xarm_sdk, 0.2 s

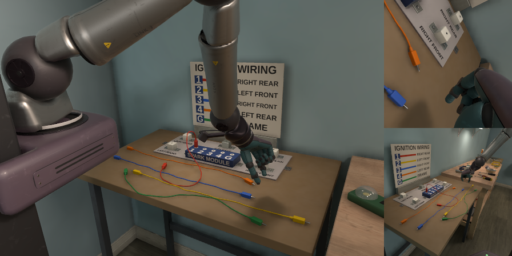R 455 -326 85, -9 -37 -92, 99 -9 -6, 26, tips 15 18 124, 15 75 126, 6 43 74, -10 40 66, -22 39 60. Base. Camera -294 -489 503, 84 43 -33, 44 -90 -5
arm.set_servo_cartesian([455.5, -325.7, 85.0, -176.2, 22.2, 86.1])
arm.set_gripper_position(232)
arm.move_thumb(14.9, 18.3, 124.4)
arm.move_index(14.9, 75.4, 125.8)
arm.move_middle(6.2, 43.5, 74.2)
arm.move_ring(-9.9, 39.9, 66.2)
arm.move_little(-21.6, 38.7, 59.9)
base.move(0.0, 0.0, 0.0)

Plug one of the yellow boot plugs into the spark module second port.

arm.set_servo_cartesian([420.2, -370.2, 68.7, -177.8, 33.7, 85.3])
arm.set_gripper_position(231)
arm.move_index(14.8, 75.1, 125.8)
arm.move_middle(6.2, 43.6, 74.0)
arm.move_little(-21.4, 38.6, 60.0)
